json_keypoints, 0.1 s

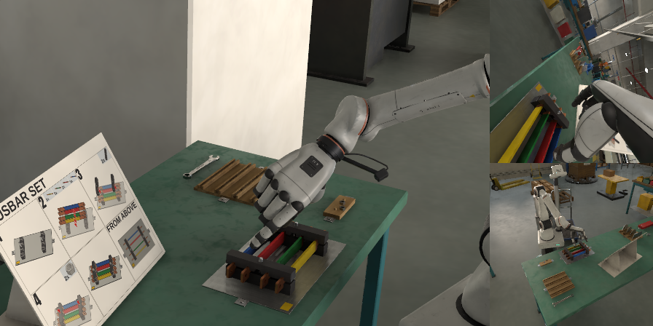R 429 315 973, 44 21 -87, -29 95 9, 74, tips 21 2 177, 21 132 179, 9 62 105, -14 57 93, -30 55 85. Base. Camera -545 1387 1772, 64 -65 -41, -70 -72 4
{"arm": {"points": [376.4, 289.2, 1077.1, 442.9, 270.3, 968.5, 416.1, 359.5, 976.7], "thumb": [21.3, 2.1, 176.9], "index": [21.4, 132.0, 179.0], "middle": [9.1, 61.8, 105.3], "ring": [-13.8, 57.4, 93.4], "little": [-30.0, 55.5, 85.0]}, "base": [0.0, 0.0, 0.000]}

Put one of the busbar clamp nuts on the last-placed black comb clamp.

{"arm": {"points": [394.8, 250.1, 1079.6, 450.4, 226.5, 968.2, 437.0, 306.8, 974.4], "thumb": [21.3, 14.1, 176.9], "index": [21.4, 126.0, 178.0], "middle": [9.0, 61.9, 105.1], "ring": [-13.9, 57.4, 93.2], "little": [-29.7, 55.5, 84.4]}, "base": [0.0, 0.2, 0.000]}
